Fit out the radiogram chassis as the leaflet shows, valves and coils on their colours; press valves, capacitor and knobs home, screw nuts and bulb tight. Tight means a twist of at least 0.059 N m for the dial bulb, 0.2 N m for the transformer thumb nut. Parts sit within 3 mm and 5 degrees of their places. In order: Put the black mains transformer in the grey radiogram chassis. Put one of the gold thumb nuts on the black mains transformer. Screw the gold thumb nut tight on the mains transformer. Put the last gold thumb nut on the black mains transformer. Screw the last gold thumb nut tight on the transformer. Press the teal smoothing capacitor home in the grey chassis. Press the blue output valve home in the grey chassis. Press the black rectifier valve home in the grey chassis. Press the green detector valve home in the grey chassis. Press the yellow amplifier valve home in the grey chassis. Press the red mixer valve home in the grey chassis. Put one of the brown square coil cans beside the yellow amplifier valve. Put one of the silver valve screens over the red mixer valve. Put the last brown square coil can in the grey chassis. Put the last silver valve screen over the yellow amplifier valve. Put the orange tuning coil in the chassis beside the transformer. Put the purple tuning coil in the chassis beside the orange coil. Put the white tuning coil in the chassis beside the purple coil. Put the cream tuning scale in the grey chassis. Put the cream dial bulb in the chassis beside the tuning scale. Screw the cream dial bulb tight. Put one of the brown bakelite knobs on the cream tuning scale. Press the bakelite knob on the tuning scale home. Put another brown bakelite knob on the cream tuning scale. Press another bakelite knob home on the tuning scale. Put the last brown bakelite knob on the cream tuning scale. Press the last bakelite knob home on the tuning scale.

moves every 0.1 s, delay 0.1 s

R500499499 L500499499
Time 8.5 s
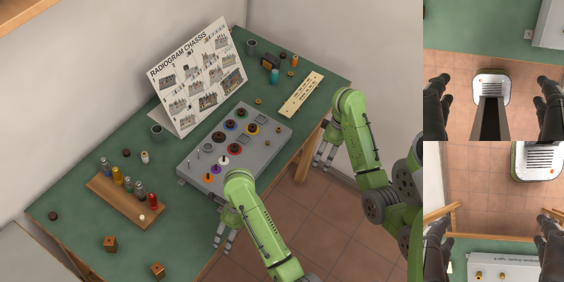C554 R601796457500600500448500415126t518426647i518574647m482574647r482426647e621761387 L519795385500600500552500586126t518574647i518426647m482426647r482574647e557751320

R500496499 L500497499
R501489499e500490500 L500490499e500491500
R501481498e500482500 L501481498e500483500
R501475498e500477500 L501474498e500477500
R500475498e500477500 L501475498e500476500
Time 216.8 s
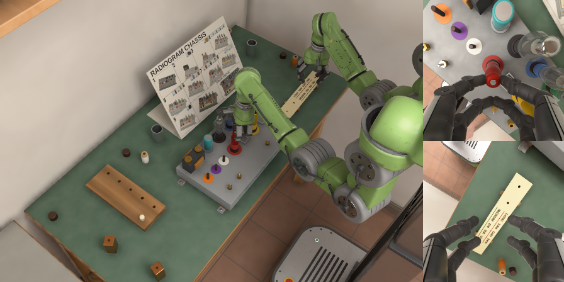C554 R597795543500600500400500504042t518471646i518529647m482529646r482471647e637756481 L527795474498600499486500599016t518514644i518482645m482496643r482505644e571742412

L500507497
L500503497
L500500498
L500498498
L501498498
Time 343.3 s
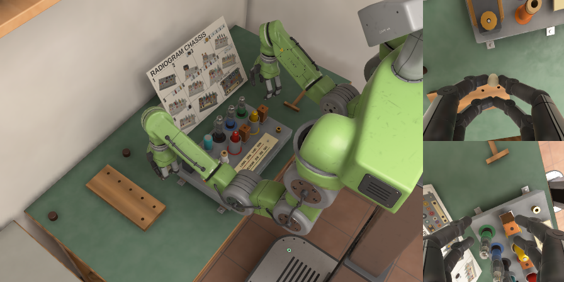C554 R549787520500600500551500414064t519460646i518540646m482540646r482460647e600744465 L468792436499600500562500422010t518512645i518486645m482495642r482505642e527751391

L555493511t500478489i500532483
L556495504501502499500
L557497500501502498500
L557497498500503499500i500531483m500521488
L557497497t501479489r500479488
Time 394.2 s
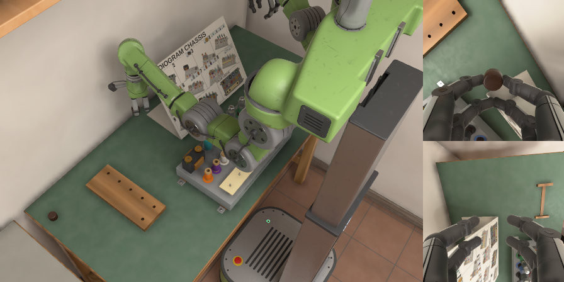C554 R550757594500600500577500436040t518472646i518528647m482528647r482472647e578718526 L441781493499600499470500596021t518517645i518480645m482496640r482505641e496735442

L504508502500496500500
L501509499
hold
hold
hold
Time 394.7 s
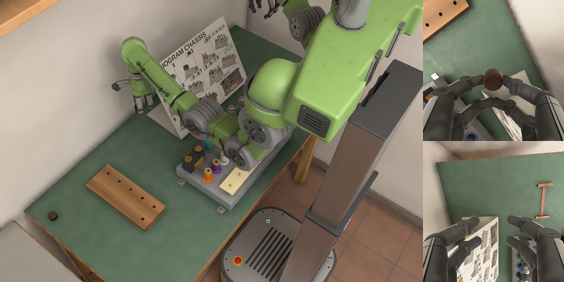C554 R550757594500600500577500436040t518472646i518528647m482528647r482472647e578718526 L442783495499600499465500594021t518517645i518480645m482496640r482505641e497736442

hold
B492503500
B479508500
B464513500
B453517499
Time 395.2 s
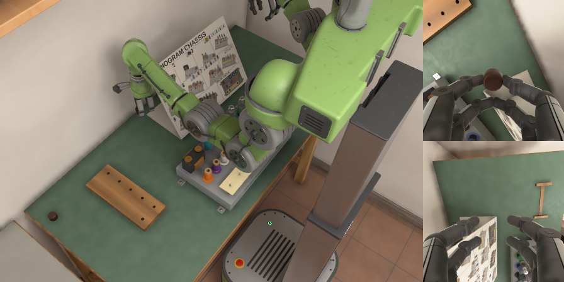C554 R553758589501600499577499436040t518472646i518528647m482528647r482472647e583718519 L445784490500600499465501594021t518517645i518480645m482496640r482505641e501737435

B445520499
B442522499
B445521500
L498502503 B452518500
B464513500
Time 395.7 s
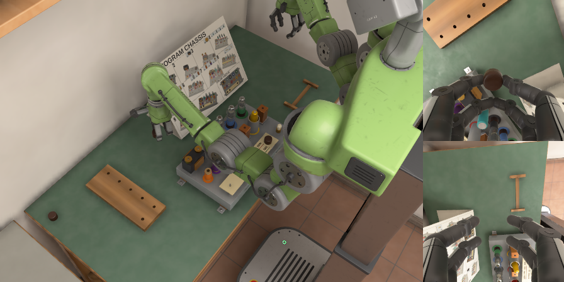C554 R571756561500600500577500436040t518472646i518528647m482528647r482472647e598718495 L462783462499600500466500594021t518517645i518480645m482496640r482505641e516736411

B478508500
hold
hold
hold
hold
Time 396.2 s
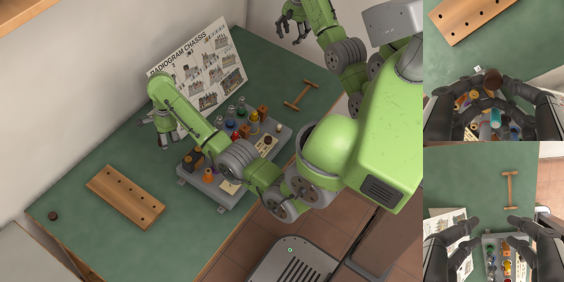C554 R573757558500600499577499436040t518472646i518528647m482528647r482472647e601719490 L464784459500600499466500594021t518517645i518480645m482496640r482505641e519736406

hold
hold
hold
hold
hold
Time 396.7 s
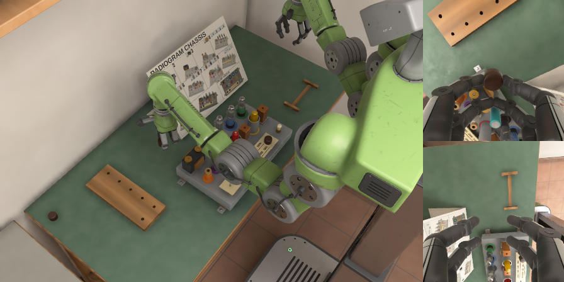C554 R574757557500600500577500436040t518472646i518528647m482528647r482472647e601718490 L465783458499600500466500594021t518517645i518480645m482496640r482505641e520737406

hold
L516503493500492500500
L533506485500484500500
L544508479500480500500
L544507479500479500500
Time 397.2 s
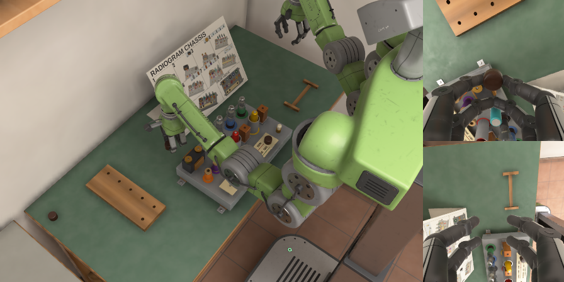C554 R573757558500600499577499436040t518472646i518528647m482528647r482472647e601718490 L473785456499600500453500588021t518517645i518480645m482496640r482505641e524740403

L543509481500479499500
L541510482500480499500
L540511483500480499500
L541511482499479499500t500472486m500525484
L542511482499479499500
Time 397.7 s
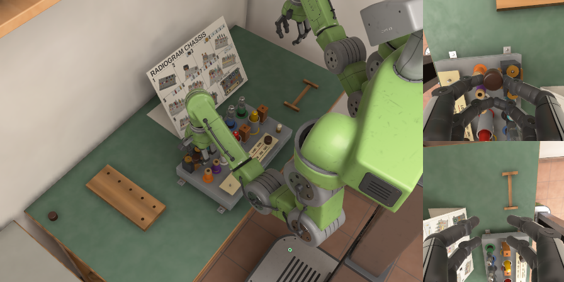C554 R573757558500600499577499436040t518472646i518528647m482528647r482472647e601718490 L496791446499600500422499563021t518517645i518480645m482496640r482505641e543751388

L542510481500480499500
L541510481500480499500
L538511482500481499500
L531517486499485499500
L523522490499489499500
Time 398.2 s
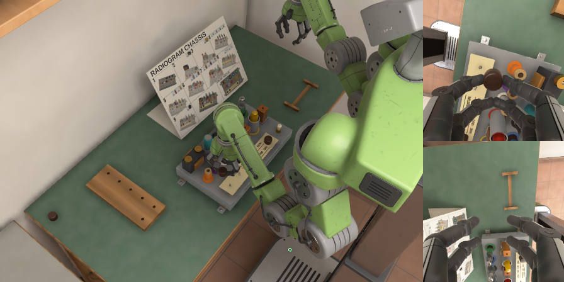C554 R574757558500600500577500436040t518472646i518528647m482528647r482472647e601718490 L516796438499600500406499535021t518517645i518480645m482496640r482505641e554758376

L513522495500494499500
L505517497500497499500
L501509498
hold
hold
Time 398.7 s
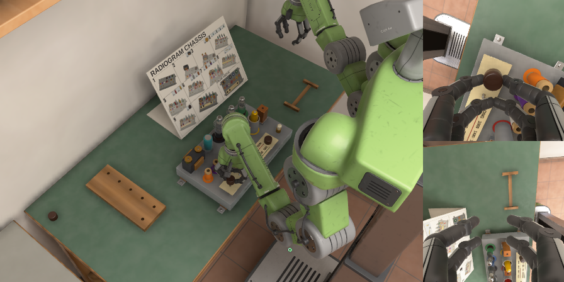C554 R573757558500600500577499436040t518472646i518528647m482528647r482472647e601718490 L519804437500600499404500529021t518517645i518480645m482496640r482505641e556762373

L501501498501500500500
L500504498
L500507498501500500500
L499508498
L500507498
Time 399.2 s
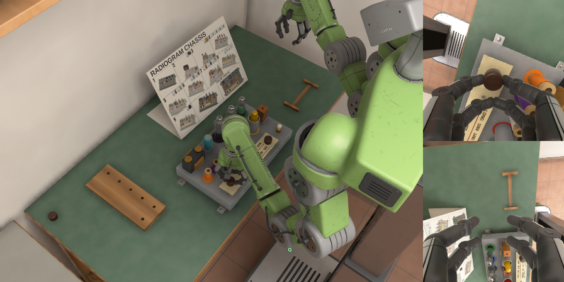C554 R573757558500600500577500436040t518472646i518528647m482528647r482472647e601718490 L519806437500600500404500529021t518517645i518480645m482496640r482505641e556764372

L500505498
L501504498
L500505499
L500506499
L500507499
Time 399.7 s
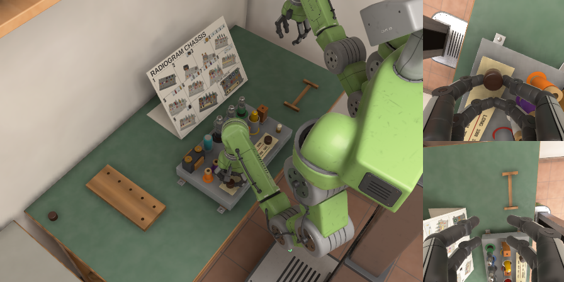C554 R574757558500600500577500436040t518472646i518528647m482528647r482472647e601718490 L519809437500600500404500529021t518517645i518481645m482496640r482505641e556765372

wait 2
L501502498i500541476r500475484
hold
Lt500479491i500533484m500519489r500480489
Lt500493498i500512497m500507497r500493497
L501503498t500501500i500500501m500499500r500500499
Lt500501500i500499500r500501500
L500502498t500501500i500499500m500499500r500501500
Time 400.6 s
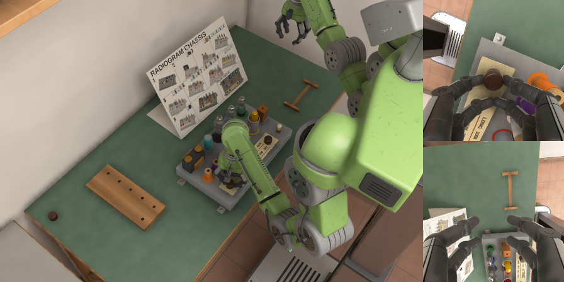C554 R574757558500600500577500436040t518472646i518528647m482528647r482472647e601719490 L519810437500600500404500529024t518519645i518479646m482494641r482507642e556765372

Lt500501500i500498500m500499500r500501500
Lt500504500i500496500m500497500r500503500
L501501498i500496500
L501499498t500504500i500495500
L501491498
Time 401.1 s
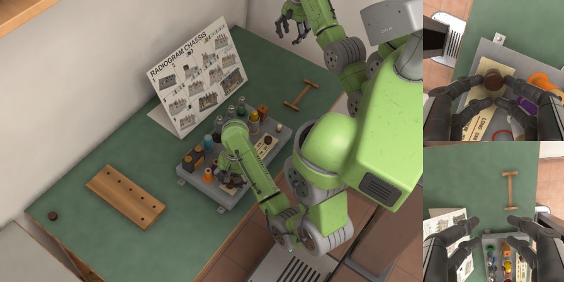C554 R573757558500600500577500436040t518472646i518528647m482528647r482472647e601718490 L519810437500600500404500529030t518522645i518477645m482491641r482510642e557765371

L500482499t500501500i500498501m500496501r500504501
L500480499t500500501i500501501m500489504r500510503
L501485498m500488504r500511504
Lm500490503r500510503
L501497499t500501501m500493502
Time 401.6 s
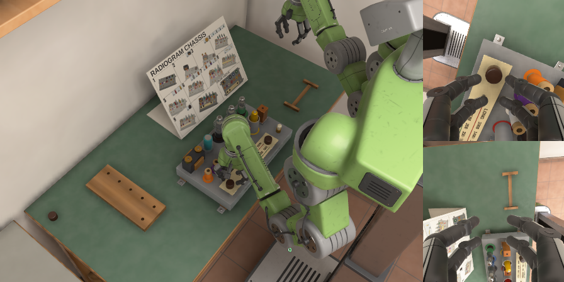C554 R573757558500600500577499436040t518472646i518528647m482528647r482472647e601718490 L519804437500600501404500529034t518524646i518474646m482482644r482519645e556763372

Lr500504501
hold
Lt500497500i500502501m500502501r500498501
L499499499t500494499i500504500m500504500r500496500
Lt500494500i500504500m500505500r500495500
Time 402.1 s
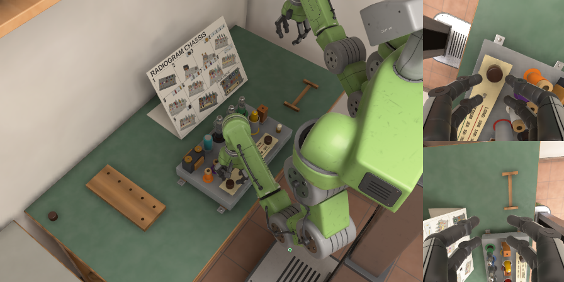C554 R573757558500600500577500436040t518472646i518528647m482528647r482472647e601718490 L519803437500600500404500529030t518522647i518476647m482477647r482523647e556762372

L499500498t500495500i500505500m500505500r500495500
Lt500495500i500505500m500505500r500495500
L500501499t500495500i500505500m500505500r500495500
L501501499t500495500i500505500m500505500r500495500
L501501499t500495500i500505500m500505500r500495500
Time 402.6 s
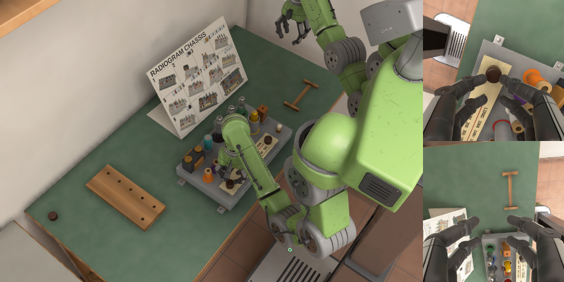C554 R573757558500600500577500436040t518472646i518528647m482528647r482472647e601718490 L519804437500600500404500529014t518514647i518484647m482485647r482516647e556763372

L500501498t500495500i500505500m500505500r500495500
L500501499t500495500i500505500m500505500r500495500
L500501499t500495500i500505500m500505500r500495500
L500504499t500495500i500505500m500505500r500495500
L500508499i500505500m500506500r500495500
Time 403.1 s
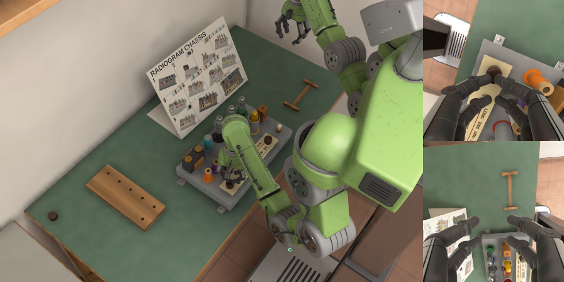C554 R573757558500600500577500436040t518472646i518528647m482528647r482472647e601718490 L519805437500600500404500529000t518506647i518491647m482492647r482508647e556763372

L500511499i500505500r500496500
L501515498t500487494i500519491m500519490r500481490
Lt500475484i500536476m500535474r500464474
L501514498t500467475i500546462m500545460r500455460
Lt499468477i500544464m500544462r500456462
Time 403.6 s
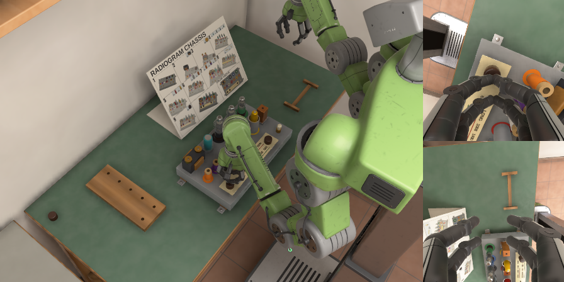C554 R574757557500600500577500436040t518472646i518528647m482528647r482472647e601719490 L518806437499600500404498529000t519502645i518493645m482496646r482505646e556764373

Li500544465
L503509496t499470479i500543466m500542464r500457464
L502493496t499482487i500531479m500530477r500469477
L500474497t499507498i500502496m500501495r500499495
L490461501t500525502i500479502m500477501r500522501
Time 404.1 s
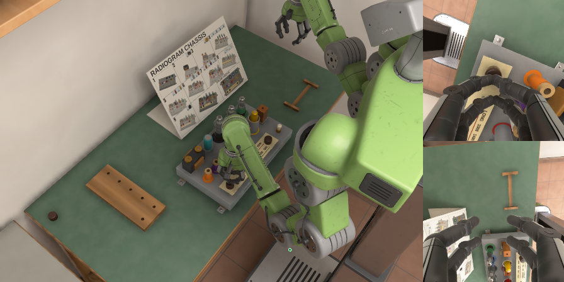C554 R573757558500600500577499436040t518472646i518528647m482528647r482472647e601719490 L518802437500600500404500529000t518505644i518495644m482495645r482505645e556762373

L482463504t500525503i500476503m500475502r500525502
L471477507t500518502i500479503
L462492508
L456505506
L454511501r500501500
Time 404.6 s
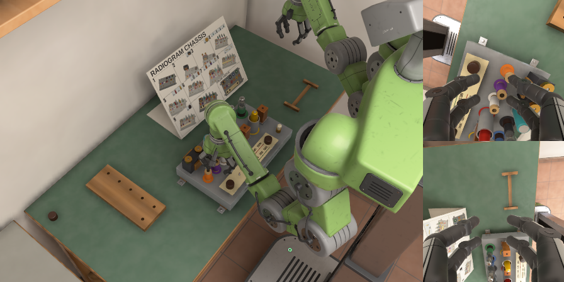C554 R574757558500600500577500436040t518472646i518528647m482528647r482472647e601718490 L503793440501600500404501529043t518530646i518471646m482471647r482530647e547755382

L457513489
L462512477
L469511466
L475510461500501501500
L482510465
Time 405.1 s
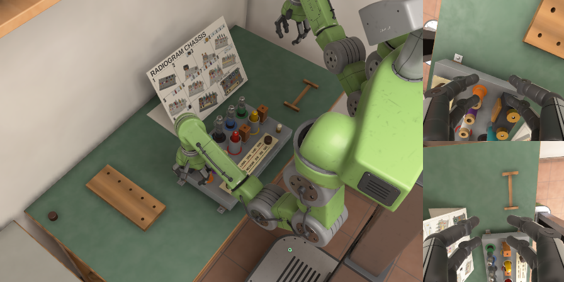C554 R573757558500600500577500436040t518472646i518528647m482528647r482472647e601718490 L486798430501600500404501529044t518530646i518470646m482470647r482530647e542757383

L487511474
L492512484
L496512492
L499508497
hold
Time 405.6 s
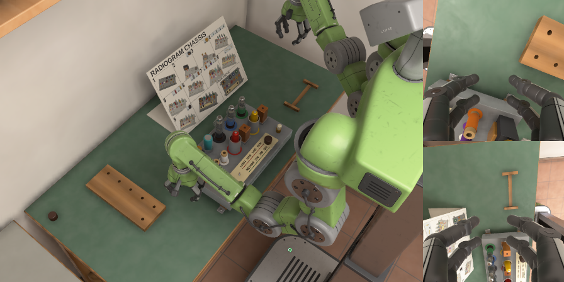C554 R573757558500600500577499436040t518472646i518528647m482528647r482472647e601718490 L481805421501600500405501530044t518530646i518470646m482470647r482530647e543760379

hold
hold
B502501500
B509504500
B519508501
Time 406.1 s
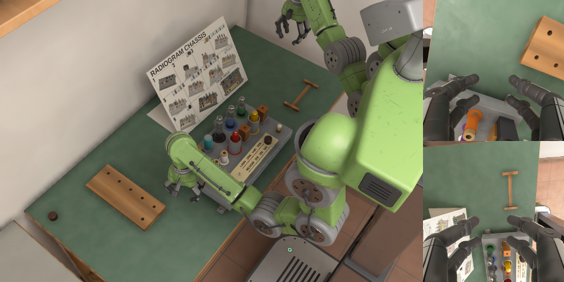C554 R573757558500600500577500436040t518472646i518528647m482528647r482472647e600718490 L480804421500600500405500530044t518530646i518470646m482470647r482530647e541760379

B529512501
B537516501
B545519501
B551521502
B554522502
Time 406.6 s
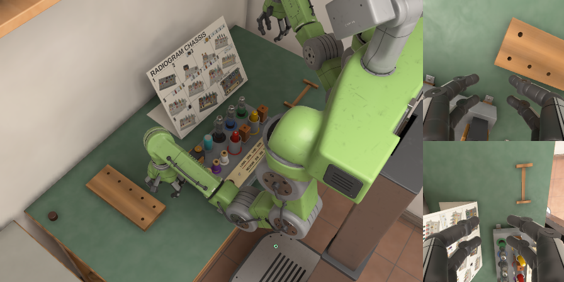C554 R551757563500600500577500436040t518472646i518528647m482528647r482472647e579718496 L459804426500600500404500529044t518530646i518470646m482470647r482530647e521760384

B554523502
B552523501
B549521501
B544518501
B537515502
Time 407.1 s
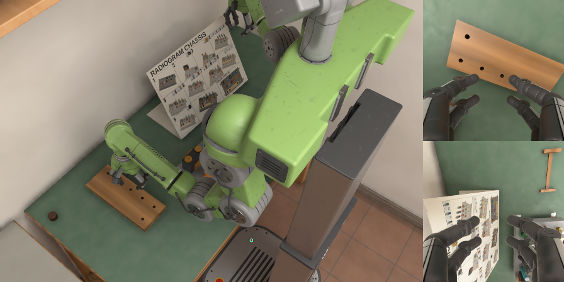C554 R522757570500600500577499436040t518472646i518528647m482528647r482472647e551718502 L431805432501600500404500529044t518530646i518470646m482470647r482530647e494760391

L502499499 B527512501
B518508500
hold
hold
hold
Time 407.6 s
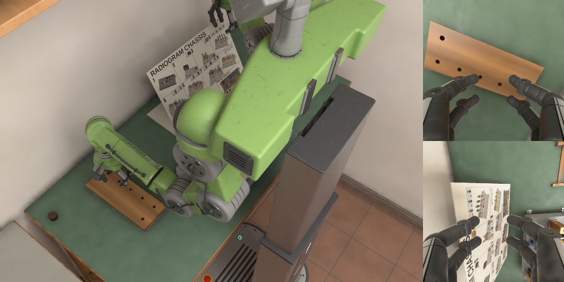C554 R514757572501600500577499437040t518472646i518528647m482528647r482472647e543718504 L422805434501600500404501529044t518530646i518470646m482470647r482530647e486760393

hold
hold
hold
hold
hold
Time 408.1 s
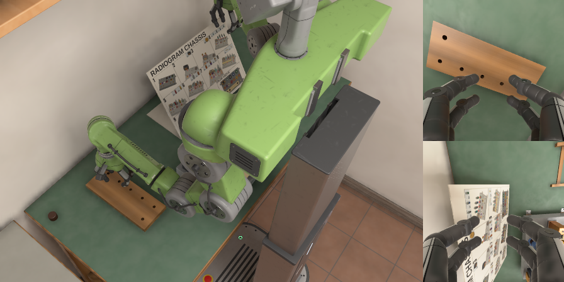C554 R514757572500600499577499437040t518472646i518528647m482528647r482472647e543718505 L423805435501600500404501529044t518530646i518470646m482470647r482530647e485760393

hold
hold
hold
L480503492
L458508485
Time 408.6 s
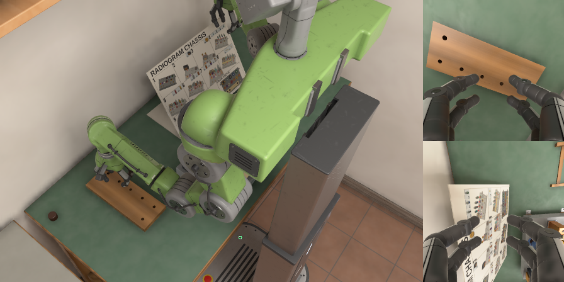C554 R515757572500600500577500437040t518472646i518528647m482528647r482472647e543718505 L421805433500600500404500529044t518530646i518470646m482470647r482530647e484760393

L446509481
L446509480
L447508479
L449508479
L449508479
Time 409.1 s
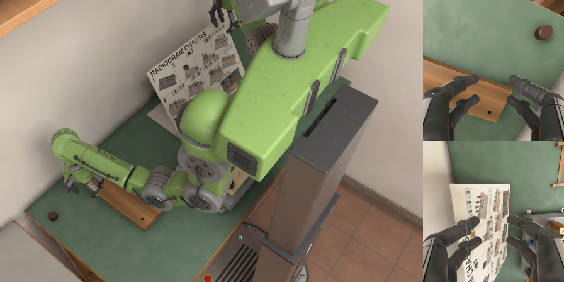C554 R514757572500600500577500437040t518472646i518528647m482528647r482472647e543718505 L394810424502600500404502529044t518530646i518470646m482470647r482530647e465756396

L449508480
L453508482500500502500
L459509484
L469514488
L479518491
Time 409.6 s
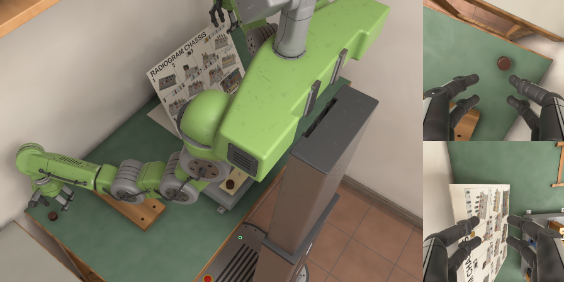C554 R514757572500600500577500437040t518472646i518528647m482528647r482472647e543718505 L371815415501600500404501529044t518530646i518470646m482470647r482530647e446747396

L489519495
L496514497
L500508499
hold
L501500500
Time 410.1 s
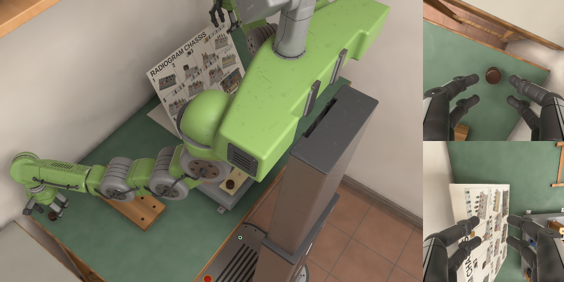C554 R514757572500600500577500437040t518472646i518528647m482528647r482472647e543718504 L368822414500600500404500529044t518530646i518470646m482470647r482530647e442745396

hold
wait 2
L502506501
L503513503
L503515502
L502512501
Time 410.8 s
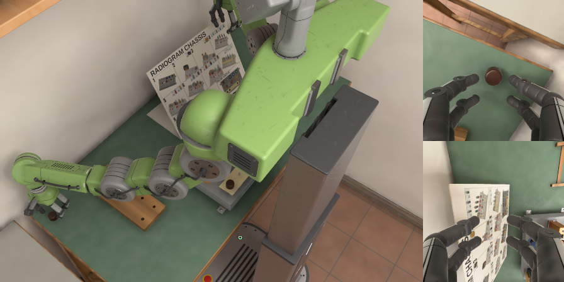C554 R514757572500600500577500437040t518472646i518528647m482528647r482472647e543718504 L369826415500600500404500529044t518530646i518470646m482470647r482530647e442745397

L501506499
hold
hold
hold
hold
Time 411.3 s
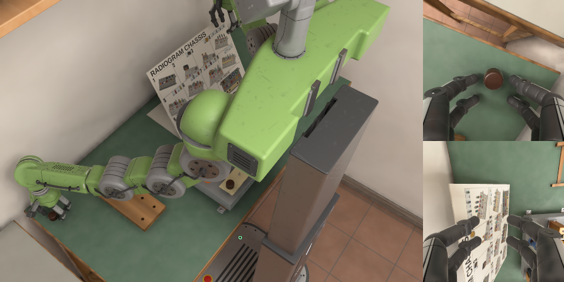C554 R514757572500600500577500437040t518472646i518528647m482528647r482472647e543718504 L369828415500600500404500529044t518530646i518470646m482470647r482530647e442745397

hold
hold
L502499500
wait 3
Lt500495500i500505500m500506500r500494500
Lt500490500i500511500m500511500r500489500
Lt500489500i500512500m500512500r500488500
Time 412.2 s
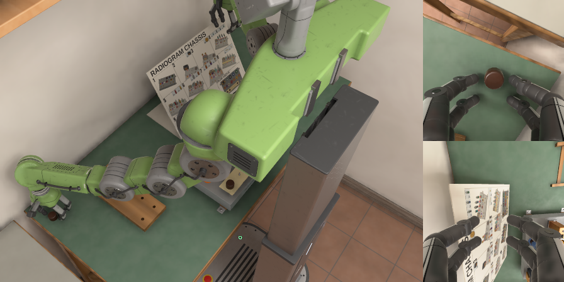C554 R514757572500600500577500437040t518472646i518528647m482528647r482472647e543718504 L369828415500600500404500529038t518527646i518473646m482473647r482527647e442746397

Lt500498500i500501500m500502500r500498500
Lt500490496i500515494m500515494r500485494
Lt500477489i500534483m500532483r500468483
Lt500466481i500546469m500543470r500457470
Li500545471m500530479r500470479
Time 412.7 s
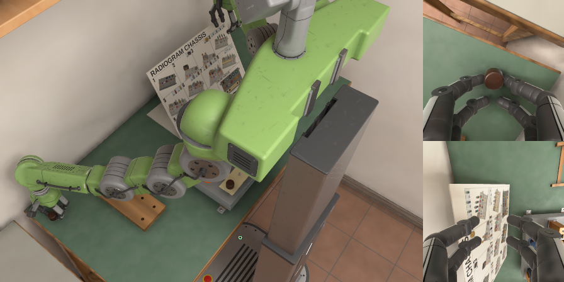C554 R514757572500600500577500437040t518472646i518528647m482528647r482472647e543718504 L369828415500600500404500529022t518519645i518481645m482495640r482505640e442746397

L509493502t500466481i500545470m500530479r500470479
L525482508500499500500i500545471m500530480r500470480
L540475512500497500500
L548473515500496500500
L550475516500496500500
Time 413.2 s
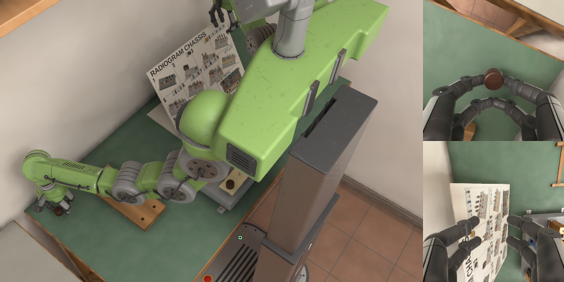C554 R514757572500600500577499437040t518472646i518528647m482528647r482472647e543718504 L379821419499600500404499526021t518518645i518481645m482495640r482505640e457755396

L549476515500496499500
L544479514500496499500t500468482i500545472
L536483512500496499500
L528487509t500468483i500544473m500529480r500471480
L519491505500498498500
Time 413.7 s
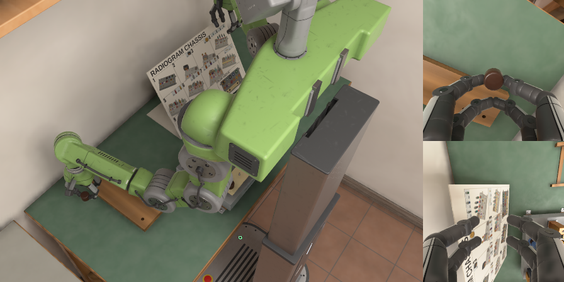C554 R514757572500600500577499437040t518472646i518528647m482528647r482472647e543718505 L401810426498600500402498520021t518518645i518481645m482495640r482505641e473759395

L512494503
hold
hold
Lt500469484i500544474m500528481r500472481
hold
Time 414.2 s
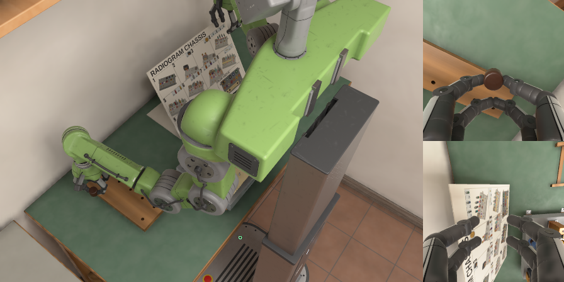C554 R514757572500600500577500437040t518472646i518528647m482528647r482472647e543718505 L405808428500600500402500519021t518518645i518481645m482495640r482505641e474759395

L501499499
Lt501471485i500543474m500527482r500473482
B495496500
B485490500
B473482500
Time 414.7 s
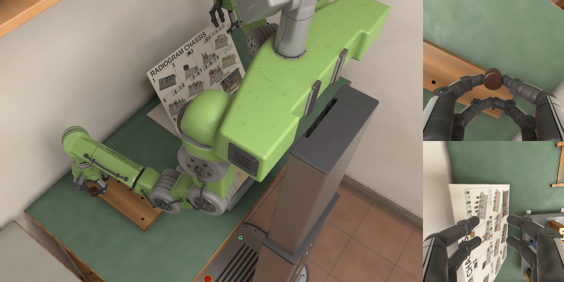C554 R515757572501600500577499437040t518472646i518528647m482528647r482472647e546718504 L406809428500600500402500519021t519518645i518481645m482495641r482505641e477759395

Lm500526483 B464475499
B455468499
B449464499
B445462500
B445462499
